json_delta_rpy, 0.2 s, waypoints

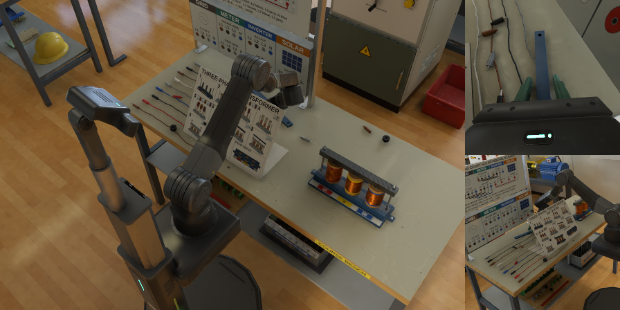R 720 184 24, 19 69 -70, 96 -27 0, 42. Base. Camera -432 -712 1437, 45 45 -77, 66 -75 -5

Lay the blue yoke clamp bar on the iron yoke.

{"arm": {"position": {"x": 0.3, "y": 0.2, "z": -4.9}}, "base": {"forward": -0.1, "left": 0.2, "turn_left": 0.0}}
